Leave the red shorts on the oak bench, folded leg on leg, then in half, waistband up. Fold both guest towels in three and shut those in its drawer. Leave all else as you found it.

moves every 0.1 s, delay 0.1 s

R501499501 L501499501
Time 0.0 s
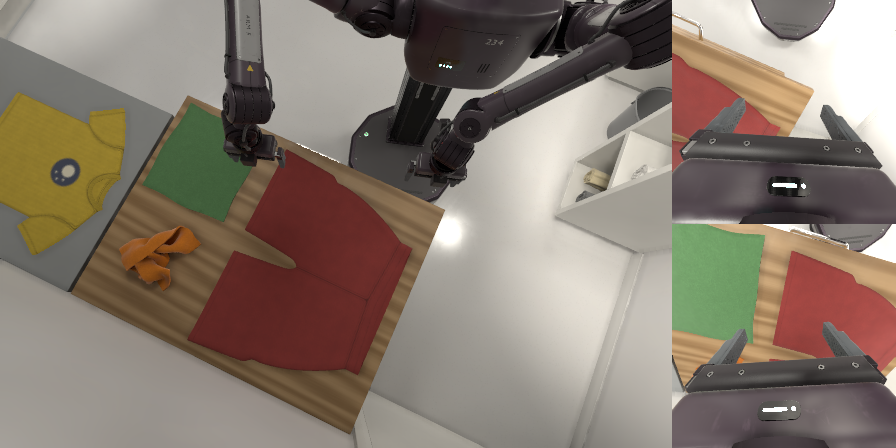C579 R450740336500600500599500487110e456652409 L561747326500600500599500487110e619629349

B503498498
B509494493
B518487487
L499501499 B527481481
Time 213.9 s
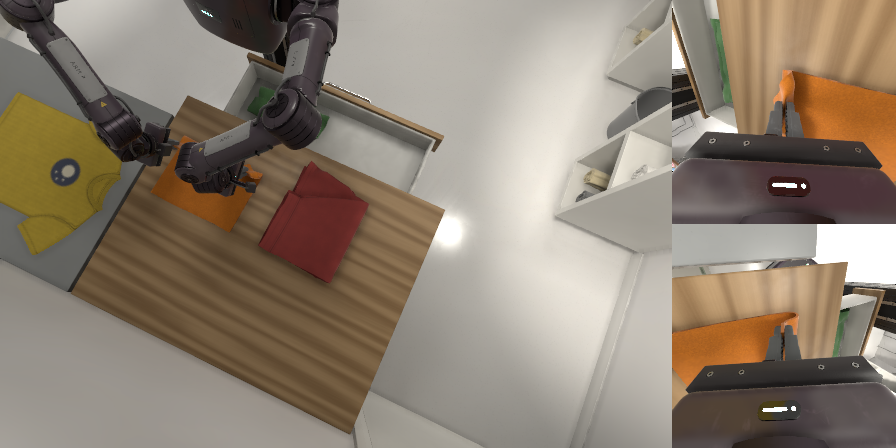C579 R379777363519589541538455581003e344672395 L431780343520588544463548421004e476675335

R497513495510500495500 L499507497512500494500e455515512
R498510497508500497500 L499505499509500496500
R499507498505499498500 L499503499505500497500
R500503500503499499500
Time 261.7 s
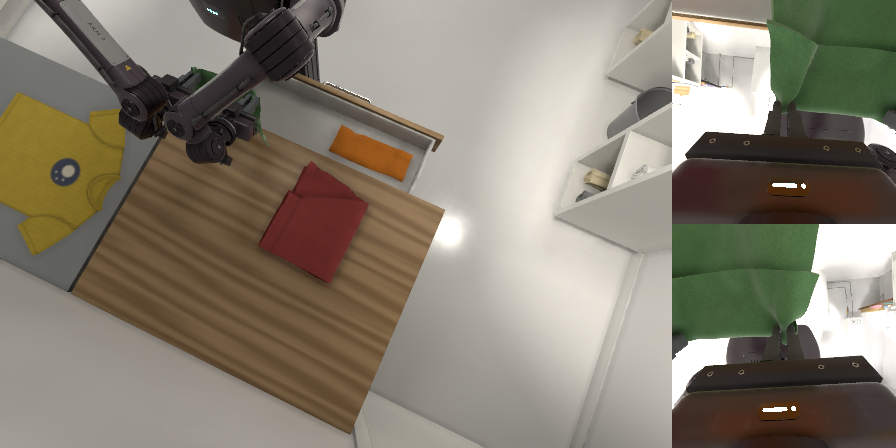C579 R408729391536547581409500541008e359649399 L447729375536547581409500541008e475643352

hold
hold
hold
hold
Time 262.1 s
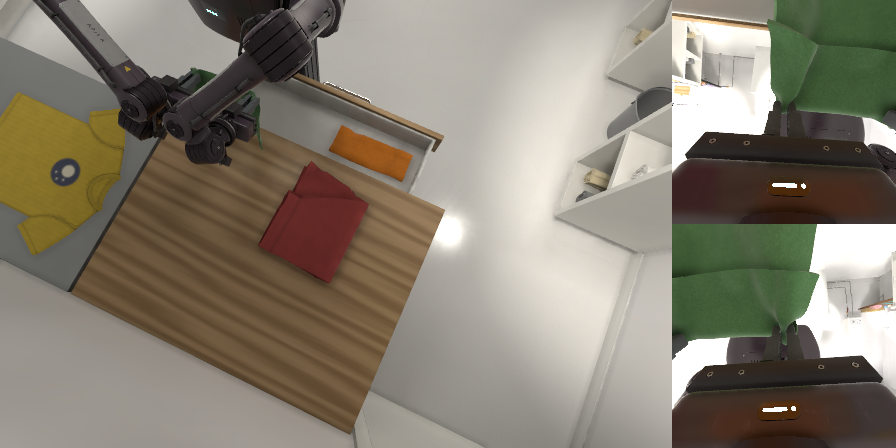C579 R408729391536547581409500541008e359649399 L446729375536547581409500541008e475643352

hold
hold
hold
hold
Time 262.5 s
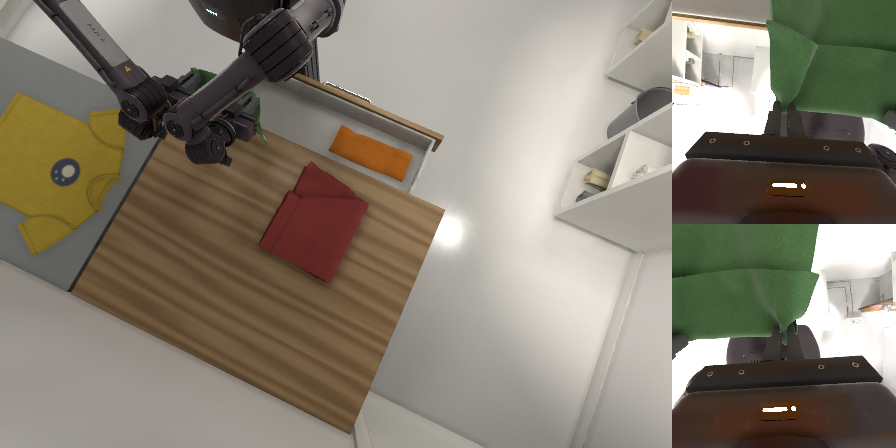C579 R408729391536547581409500541008e359649399 L446729374536547581409500541008e475643352

hold
hold
hold
hold
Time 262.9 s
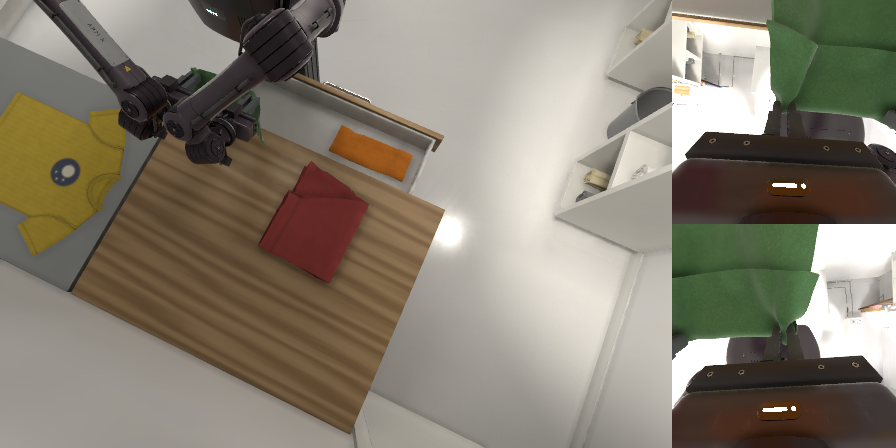C579 R408729391536547581409500541008e359649399 L446729375536547581409500541008e475643352

hold
hold
hold
hold
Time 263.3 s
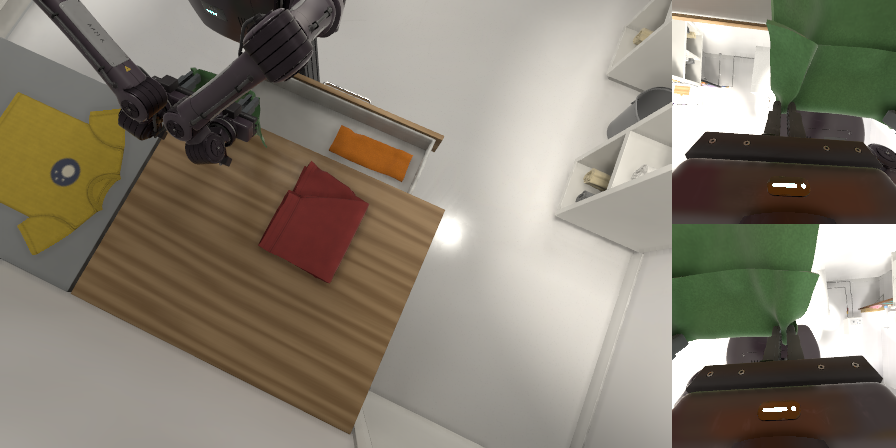C579 R408729391536547581409500541008e359649399 L446729374536547581409500541008e475643352

hold
hold
hold
hold
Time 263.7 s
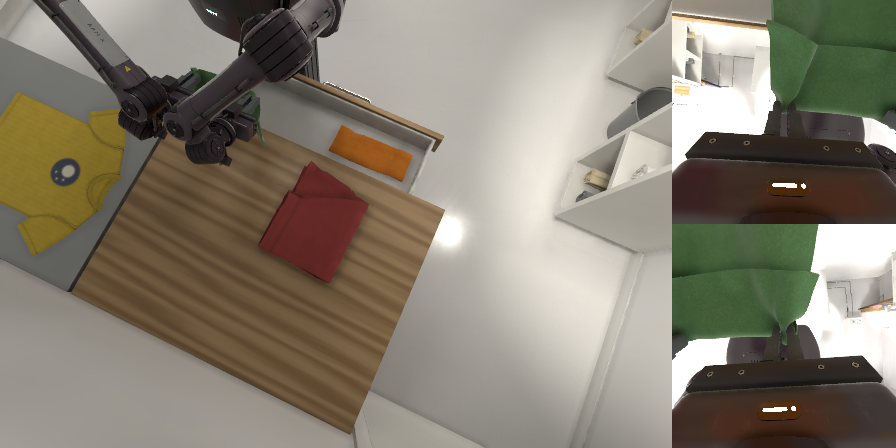C579 R408729391536547581409500541008e359649399 L446729374536547581409500541008e475643352

hold
hold
R497501495497500501500 L497501495497500501500
R493502487493500503500 L492502487493500503500
R489504480489501505500 L488504479489500505500
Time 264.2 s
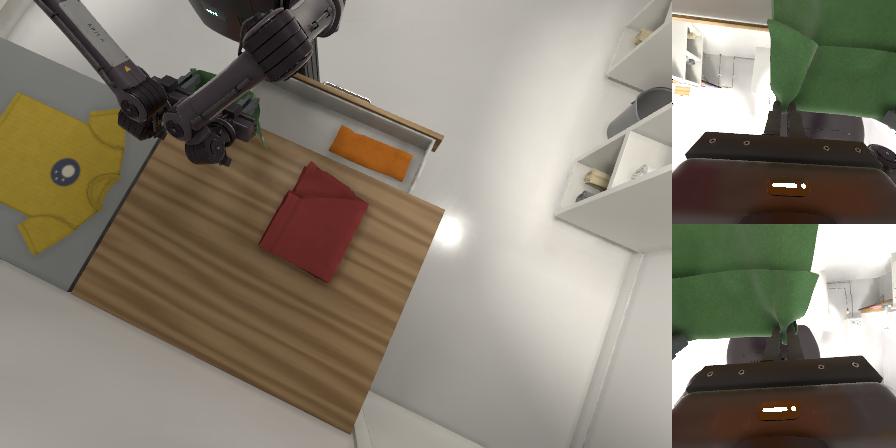C579 R408729390536549580409500541008e359649399 L446729373536549580409500541008e475642352

R487506475486501506500 L486506474486501507500
R486507474485501507500 L486508473485501507500
R487509476485500507500 L487509475485501507500
R489510479485500507500 L489510478485500507500
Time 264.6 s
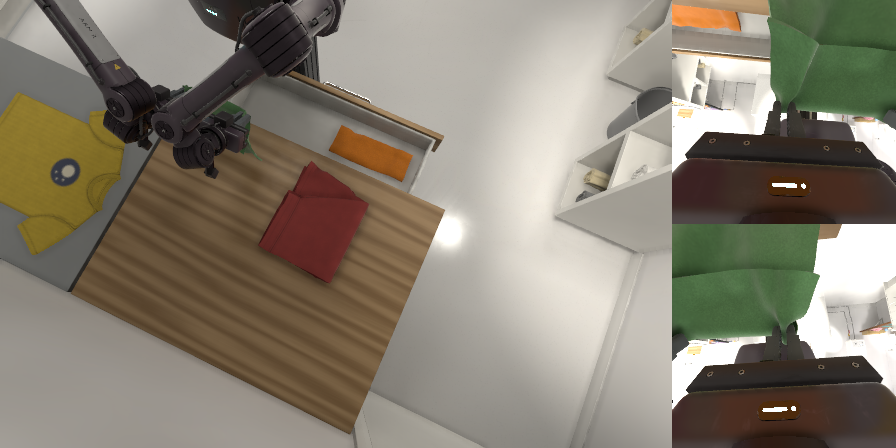C579 R401732378531568566409500542008e359646401 L439732361531568566409500542008e476641353

R490512480484500507500 L489512479484500507500
R491518481484500508500 L490518480483500507500
R491524482483500508500 L490524481483500508500
R492529485484500507500 L491529484484500508500e515518485
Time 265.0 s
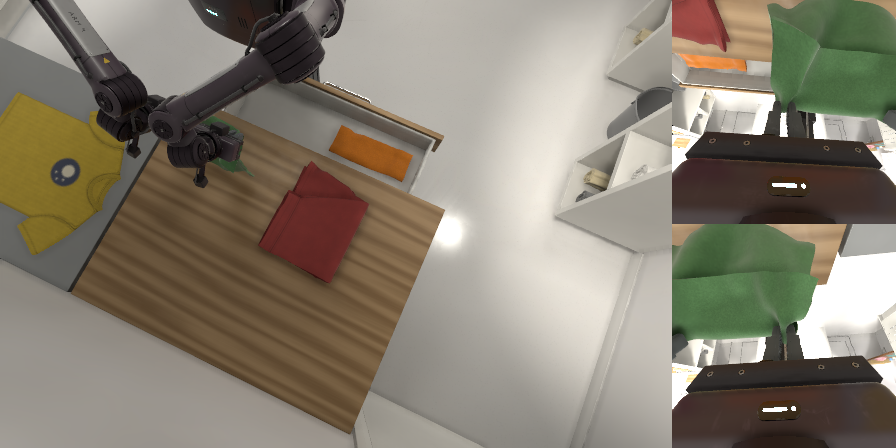C579 R397738369523583551409500542008e356646403 L435738352524583550409501542008e481643350

R494532488485500507500 L493532488485499507500e513522484
R497534495487500506500 L497533494488499506500
R501534502490500504500 L501534502490500505500
R504534510492500504500 L505534510491500504500
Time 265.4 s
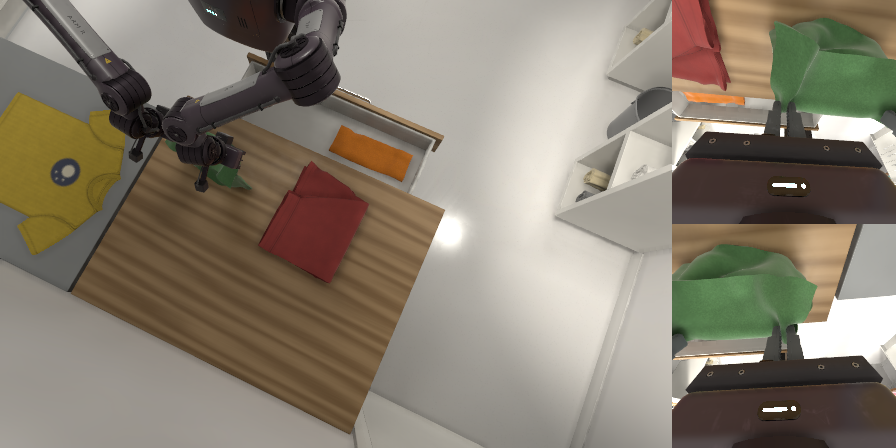C579 R394754364514595529409500542008e349653403 L432754346514595530409500542008e489652344

R507535517492500504500 L507535516492500504500e509521490
R509534520493500503500 L509534519494500503500e508525489
R509532520494500502500 L509532521495500502500e503522491
R509530521495500502500 L509530521495500502500
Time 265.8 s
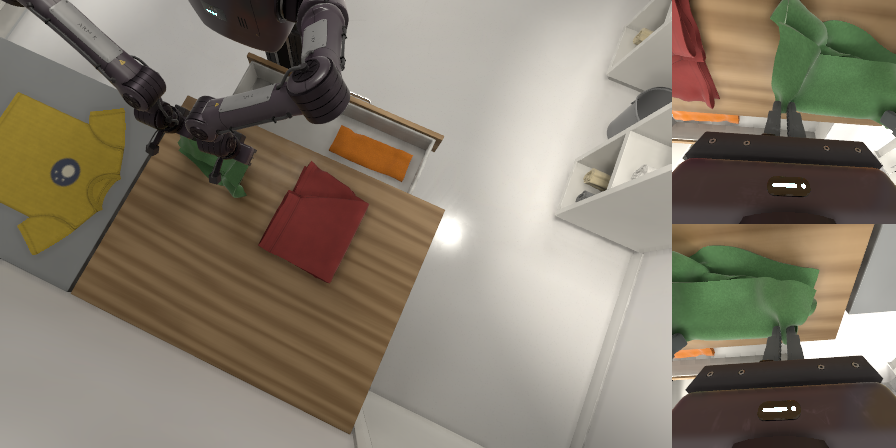C579 R397768370509598520409500542008e346658401 L435768352509597520409500542008e492659340

R509529523496500502500 L510529522496500502500
R510525522497500501500 L510525522497500502500
R509520520498500501500 L510520521497500501500
R507514516498500501500 L508514517498500501500
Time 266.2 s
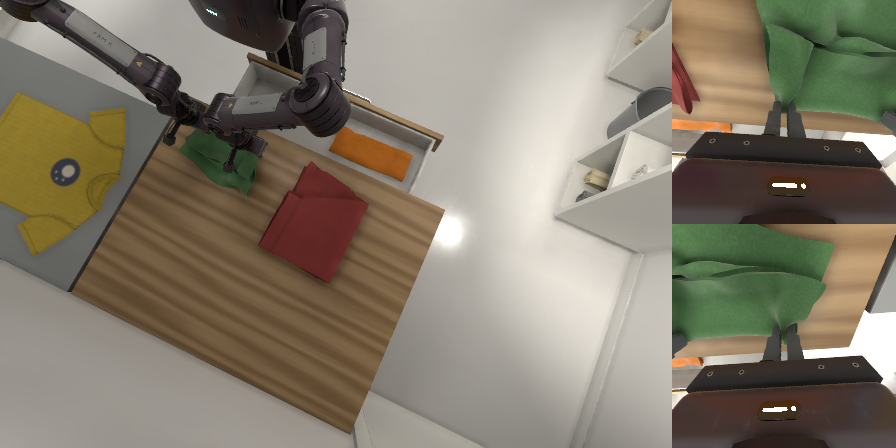C579 R402782380507599514409500542008e346667398 L439782362506599514409500542008e492668337

R505509512 L505509512e501512497
R503504507 L503504506
R501501503 L501501502
hold
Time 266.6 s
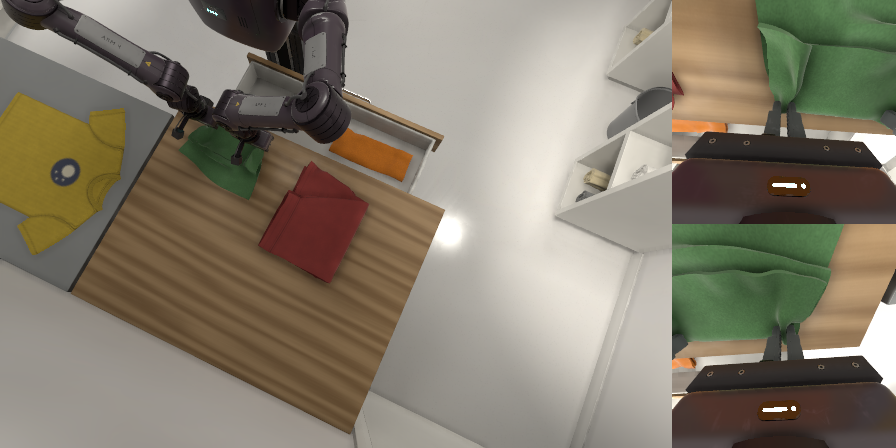C579 R404785384506599513409500542008e347669397 L441785366506599513409500542008e492671336

hold
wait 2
R499499500
hold
hold
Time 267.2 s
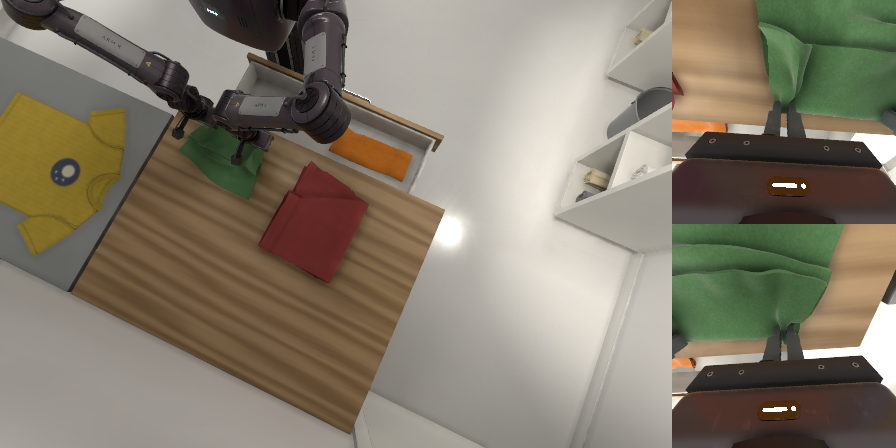C579 R403785383506599513409500542008e346669397 L441785366506599513409500542008e492671336

hold
R500494502 L500497501
R501488502e501490503 L500494502
R502482504 L500491503
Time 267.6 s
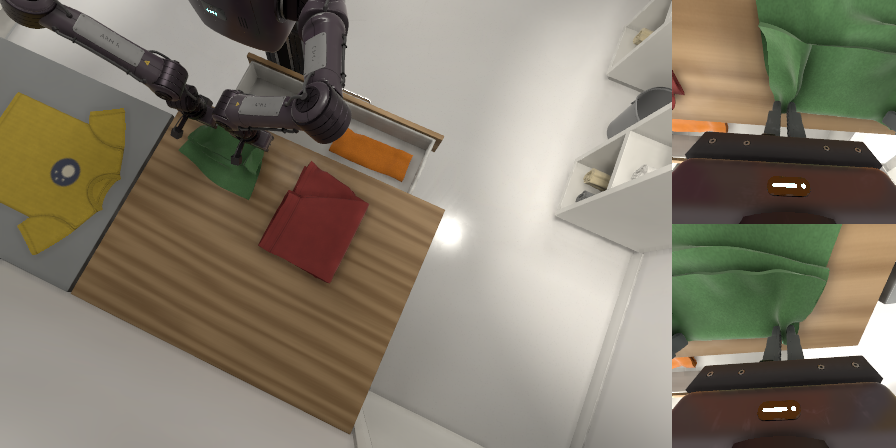C579 R403784384506599513409500542008e346668397 L441785366506599513409500542008e492671337

R503478506 L501489503
R504477507 L501488503
R504479508 L501490503
R504482509 L501492503
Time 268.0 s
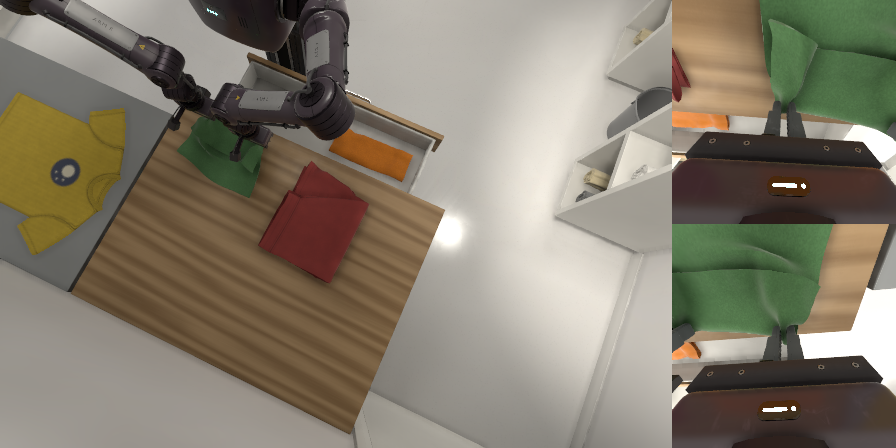C579 R405774386506599512409500542008e345662400 L441780367506599513409500542008e494669337

R505484509 L500493502
R504488508 L500495502
R503492506 L501496502
R501496504
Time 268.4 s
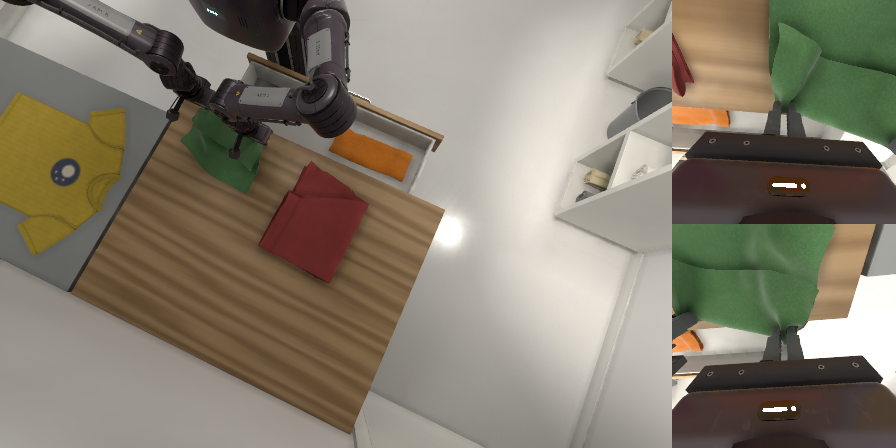C579 R407768389506599513409500542008e345658403 L442777368506599513409500542008e495667338

hold
R500499501
hold
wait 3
R500505502 L500502502
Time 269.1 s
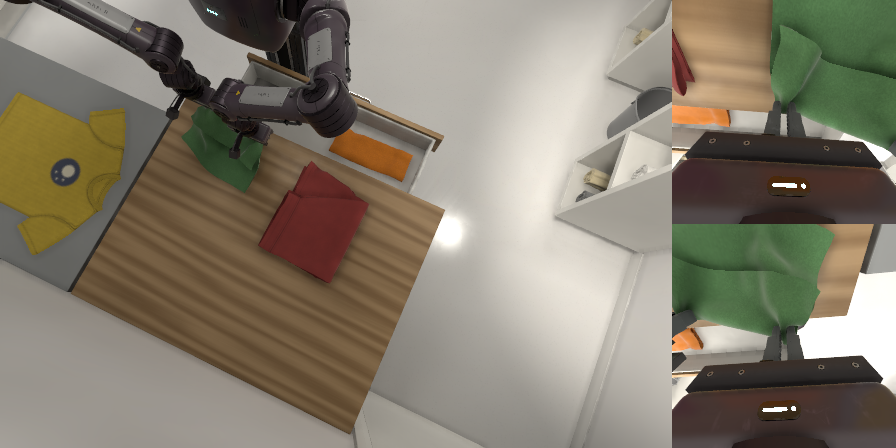C579 R407768389506599513409500542008e344658403 L442777368506599513409500542008e495667338

R500510502 L500505503
R499515502 L500508503
R499520503e504510492 L500510503
R499522503 L500510503
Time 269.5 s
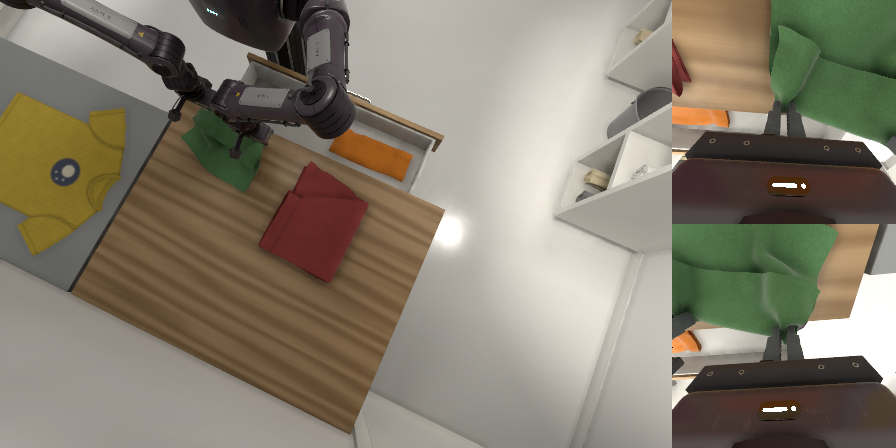C579 R406773390506599513409500542008e345661401 L442780369506599513409500542008e494669337

R498521502 L500509502
R498519501 L500508501
R499516501 L500507501
R499512501 L500505501
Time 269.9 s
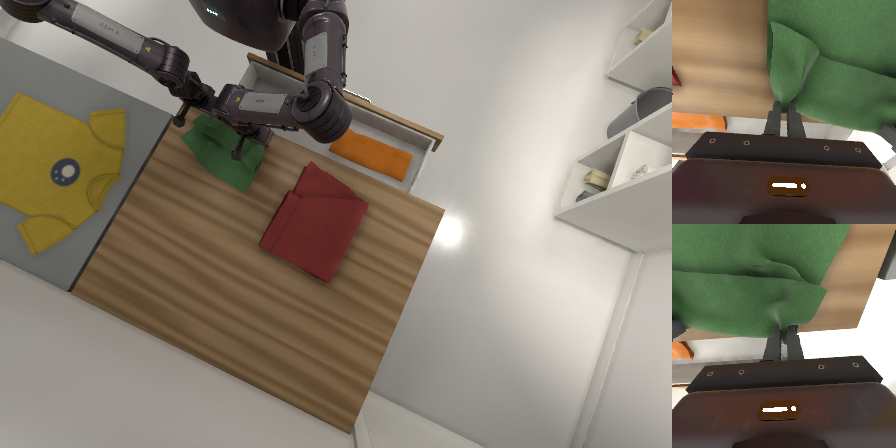C579 R406781390506599513409500542008e346666398 L442784369506599513409500542008e492671337

R499508500 L500503501
R499504501
hold
hold
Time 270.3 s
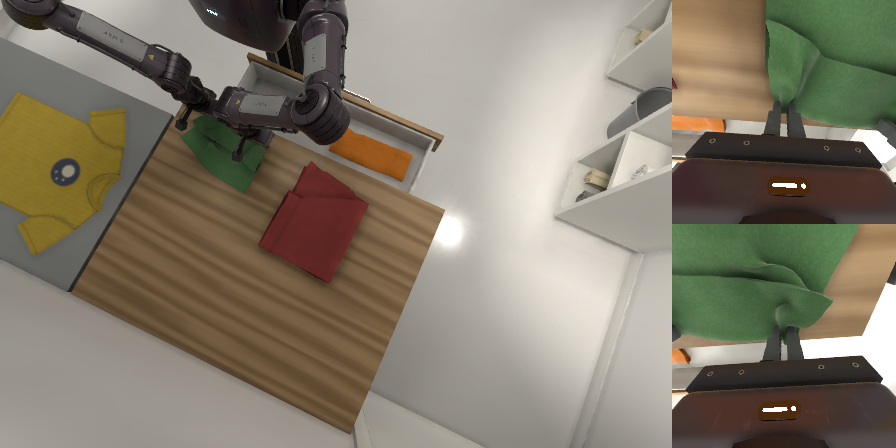C579 R405786390506599513409500542008e346669397 L442786369506599513409500542008e492672336

hold
hold
hold
L500499500
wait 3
